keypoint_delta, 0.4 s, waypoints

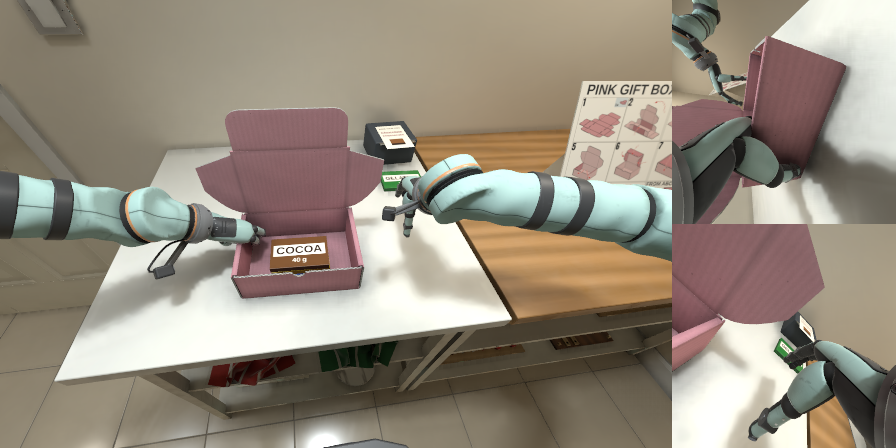R 146 385 388, 0 99 15, -1 -15 99, 81, tips 13 -9 104, 17 88 105, 3 88 105. L -167 441 353, 2 86 50, -100 6 -6, 5, tips 13 -28 104, 18 -45 105, 4 -46 104. Base. Head -8 38. Camera 1324, 2 74 67, 100 -2 0

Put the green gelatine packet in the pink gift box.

R541537637503501510487498500t500499500i500502500m500501500 L500501500505498501495499500t502488496i499509496m499502499 B500500500
